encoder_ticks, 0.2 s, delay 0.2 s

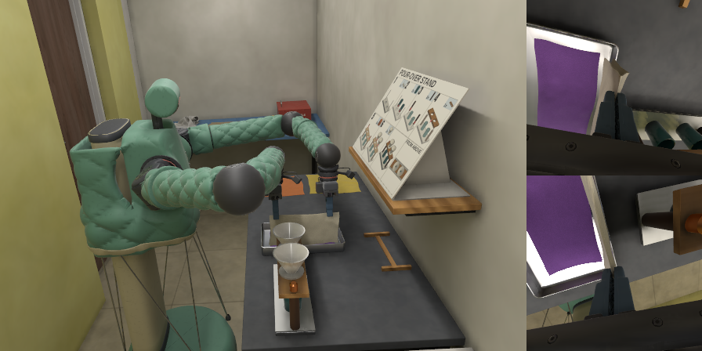R joints 122 56 -116 142 100 -89 84, 482 -240 977, -1 -21 -98, -5 -98 21, 3. L joints 95 10 -89 97 -84 79 -95, 675 -249 976, -1 -21 -98, -4 -98 21, 2. Torso joints 579. Base. Camera 398 -1450 1626, 4 93 -38, 100 -6 -6
3433,2682,728,3665,3183,1035,3005,3,3130,2157,1031,3153,1088,2943,967,2,579,0,0,2048

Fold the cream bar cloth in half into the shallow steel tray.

3432,2679,729,3664,3184,1036,3007,6,3129,2158,1031,3154,1087,2943,966,0,579,0,0,2048
